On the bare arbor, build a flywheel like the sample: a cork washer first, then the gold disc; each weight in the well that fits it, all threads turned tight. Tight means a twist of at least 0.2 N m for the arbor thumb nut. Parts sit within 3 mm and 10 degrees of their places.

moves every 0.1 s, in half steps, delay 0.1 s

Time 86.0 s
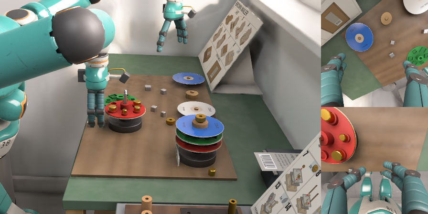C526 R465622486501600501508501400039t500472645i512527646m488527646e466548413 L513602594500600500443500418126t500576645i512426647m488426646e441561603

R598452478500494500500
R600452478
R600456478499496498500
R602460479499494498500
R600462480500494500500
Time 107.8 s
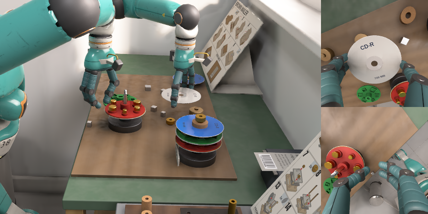C526 R463614489501600497432498426019t500481645i512518647m488517647e462539418 L516619527501600500464500407113t500566646i512435647m488435647e465565582

R476514403502486501500 L410456463
R477516405502486499500 L410456461
R478516409502486499500 L410460461501498502500
R481514418502488501500 L412468463
R483512434501490502500 L417478465e495480497
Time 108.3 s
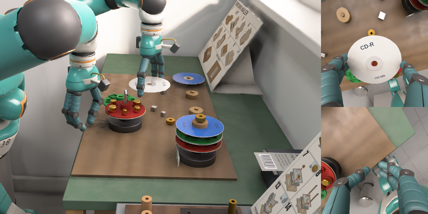C526 R458618467501600500441501419019t500481645i512518647m488517647e459541397 L494609517501600500465500406113t500566646i512435647m488435647e462561584

R488508451500494500500e479502454 L431488470e495480495
R493504469500496500500 L448500478
R495502483 L467512487
L486520494
L497518497
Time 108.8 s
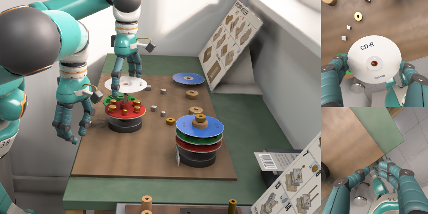C526 R455619457501600501445501417019t500481645i512518647m488517647e454543384 L479609511500600500465500406113t500566646i512435647m488435647e462558584

hold
L500502500
hold
hold
L500502500498500501500
L502504501
